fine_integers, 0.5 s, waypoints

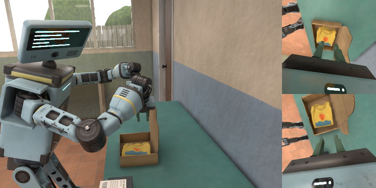R 522 -169 292, 4 36 -93, 100 -7 1, 33. L 513 177 286, 0 -30 -95, 99 -10 3, 33. Base. Camera 433 -1147 693, 8 96 -27, 99 -9 -3
52226,-16933,29161,-20954,-19623,-4036,3345,51286,17739,28568,21552,19424,-2979,3283,0,0,0

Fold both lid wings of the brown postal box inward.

59497,-17573,28544,-20214,-20279,-3644,3345,59370,18203,28582,20298,20313,-3596,3283,2,4,0
